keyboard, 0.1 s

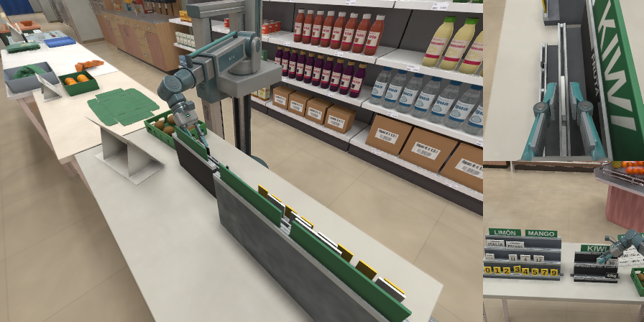R -162 468 660, 46 72 -53, -75 -1 -66, 17. Camera 594, -2 64 77, 100 3 0

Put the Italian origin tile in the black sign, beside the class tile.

> d6 r13 s5
